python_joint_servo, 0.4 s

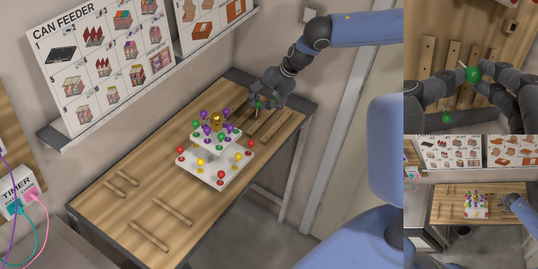R joints 121 47 -119 117 -56 1 117, 779 -199 176, 34 22 -91, 67 62 40, 12, tips 0 -18 175, 15 18 178, -15 15 177. Torso joints 681. Base. Camera -127 400 1091, 65 -27 -71, -38 -93 1
arm.servo_j([2.107, 0.824, -2.076, 2.047, -0.980, 0.019, 2.051])
arm.gripper.move(0.012)
arm.move_thumb(0.000, -0.018, 0.175)
arm.move_index(0.015, 0.018, 0.178)
arm.move_middle(-0.015, 0.015, 0.177)
torso.move(0.681)
base.move(0.000, 0.000, 0.000)

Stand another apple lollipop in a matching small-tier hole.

arm.servo_j([2.185, 0.757, -2.007, 2.164, -1.032, 0.046, 2.277])
arm.gripper.move(0.000)
arm.move_thumb(0.000, -0.009, 0.173)
arm.move_index(0.015, 0.009, 0.175)
arm.move_middle(-0.015, 0.009, 0.175)
torso.move(0.680)
